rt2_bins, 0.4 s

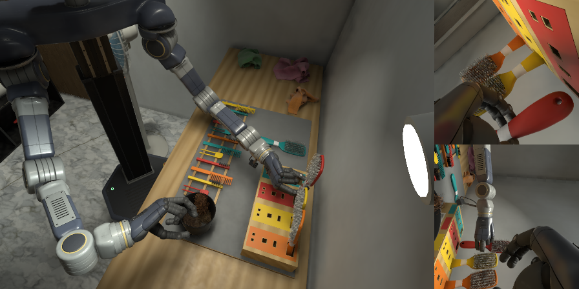R 660 19 252, 53 71 -47, -62 70 36, 34, tips 15 22 124, 23 71 125, 6 71 125, -10 41 66, -21 39 60. L 704 395 183, 75 66 0, -66 75 1, 19, tips 13 -29 124, 25 -63 125, 6 -63 125, -10 -43 56, -22 -42 51. Base. Camera 884 -60 850, -52 35 -78, 51 86 4

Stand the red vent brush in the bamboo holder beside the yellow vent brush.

0 128 128 128 128 128 128 164 128 128 128 128 128 128 128 128 128 128 128 128 128 128 128 128 128 109 128 129 127 245 129 127 128 128 128 128 128 128 128 128 128 128 128 128 128 128 128 128
